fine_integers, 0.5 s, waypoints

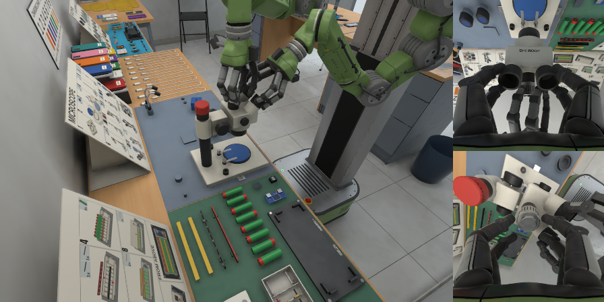R 614 110 270, -1 6 -100, -90 -43 -2, 42, tips 19 -29 147, 18 29 147, -18 29 147, -18 -29 147. L 555 95 246, 76 -1 -65, 1 100 0, 75, tips 19 46 146, 18 -45 146, -18 -44 146, -18 45 146. Base. Camera 892 616 614, -31 -65 -70, -90 43 0
61410,11032,27001,-26202,16465,617,4245,1882,-2914,14692,1842,2931,14687,-1842,2884,14654,-1842,-2890,14658,55475,9502,24621,183,22746,-50,7481,1900,4573,14619,1842,-4508,14627,-1842,-4368,14632,-1842,4527,14630,0,0,0

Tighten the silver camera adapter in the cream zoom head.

60340,9435,27026,-31219,375,904,4045,1884,-2708,14692,1842,2737,14685,-1842,2746,14656,-1842,-2748,14657,55457,9495,24639,170,22717,-36,6007,1727,2057,14220,2542,-607,13827,-1142,-568,13731,-1142,627,13730,2,3,2
